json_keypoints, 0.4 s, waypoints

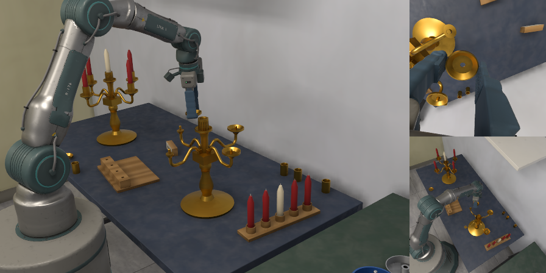R 625 99 287, 13 7 -99, 69 71 14, 54. Base. Camera -338 -1149 841, 58 72 -39, 77 -64 -5
{"arm": {"points": [609.7, 90.8, 405.8, 599.1, 72.7, 282.0, 650.6, 125.0, 292.1]}, "base": [0.0, 0.0, 0.000]}

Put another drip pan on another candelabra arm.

{"arm": {"points": [576.0, 65.2, 397.8, 567.7, 49.9, 274.8, 612.6, 95.3, 283.0]}, "base": [0.0, -0.2, 0.000]}
